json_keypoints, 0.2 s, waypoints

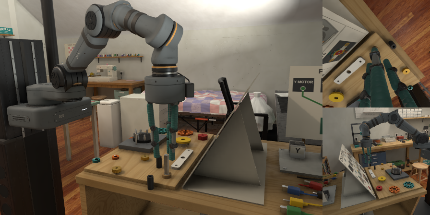R 653 -156 84, 0 0 -100, 0 -100 0, 34. Base. Camera 891 -716 330, -40 90 -20, 92 40 -2
{"arm": {"points": [653.5, -156.8, 204.5, 653.1, -129.4, 84.6, 652.8, -183.1, 84.4]}, "base": [0.0, 0.0, 0.000]}

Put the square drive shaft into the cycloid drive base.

{"arm": {"points": [653.3, -156.7, 190.5, 653.1, -129.4, 70.6, 652.8, -183.1, 70.4]}, "base": [-0.2, 0.0, 0.000]}
